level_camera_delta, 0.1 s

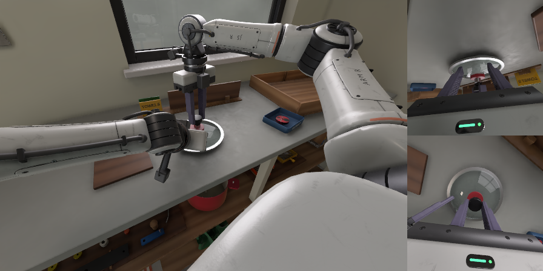R -24 294 461, 0 100 0, 71 0 70, 37. L -38 341 388, 14 69 71, -98 0 19, 70. Camera 378, 0 63 78, 100 0 0

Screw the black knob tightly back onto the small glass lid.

R498503502500557500490 L500511499497500500500
